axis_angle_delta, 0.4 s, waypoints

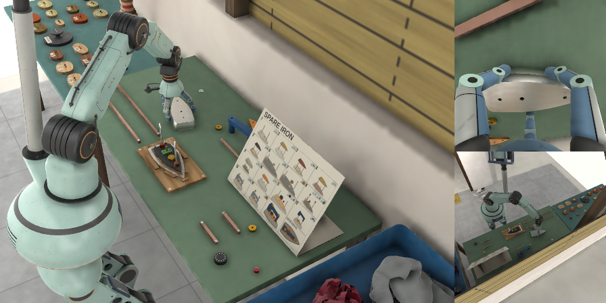R 451 359 27, 0 0 -100, 75 66 0, 93, tips 0 -45 147, 32 18 147, -71 41 146. Base. Camera -260 -1252 1246, 40 67 -63, 86 -51 0

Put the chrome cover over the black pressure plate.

position: 0.0 0.0 0.0; rotation: 0.67 -0.74 -0.05 0.1; gripper: 8.6; index: 0.0 0.0 0.0; middle: 0.8 -0.4 0.1
base: 0.0 0.0 0.0
